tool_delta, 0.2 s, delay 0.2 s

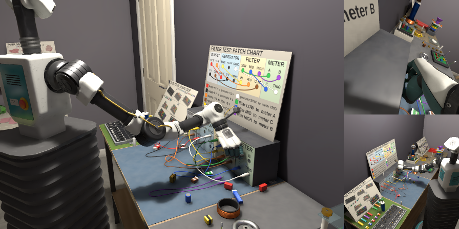R 260 539 997, 23 97 7, 31 0 -95, 1, tips 13 36 105, 18 57 109, 7 45 63, -11 43 55, -22 42 51. Base. Camera 637, -1 32 95, 100 3 0

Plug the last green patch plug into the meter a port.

R500499497500500500513t503493501i499511499m500499506r500498506l501498505 B500500500
